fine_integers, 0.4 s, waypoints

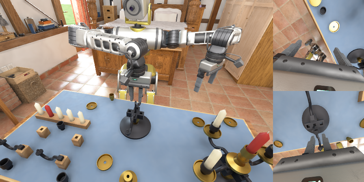R 476 30 146, 0 0 -100, -14 -99 0, 24. L 370 340 166, 0 0 -100, 66 -75 0, 110. Base. Camera 895 63 488, -81 -6 -59, -8 100 1
47640,2951,14586,-31327,2262,-23,2417,37004,34022,16631,-29394,-11032,-21,11000,0,0,0

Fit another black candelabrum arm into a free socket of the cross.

46926,2519,15414,-31334,2263,7,2417,36984,34033,16603,-29393,-11033,-22,11000,-4,0,0
